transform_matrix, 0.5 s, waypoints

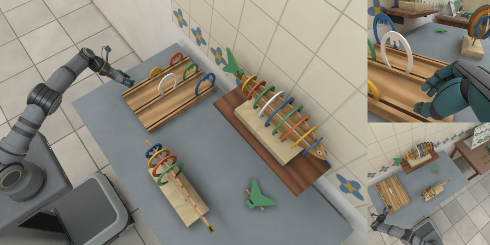R 620 191 105, 60 0 -80, -1 -100 0, 21, tips 12 23 105, 18 56 106, 3 57 105. Base. Camera 396 -542 1145, 25 35 -90, 80 -59 -1
matrix: 0.799 -0.008 0.601 0.620 -0.007 -1.000 -0.004 0.191 0.601 -0.001 -0.799 0.105; gripper: 0.021; thumb: 0.012 0.023 0.105; index: 0.018 0.056 0.106; middle: 0.003 0.057 0.105
base: 0.000 0.000 0.000

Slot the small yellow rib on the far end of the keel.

matrix: 0.796 -0.004 0.605 0.621 -0.006 -1.000 0.000 0.194 0.605 -0.004 -0.796 0.096; thumb: 0.012 0.022 0.105
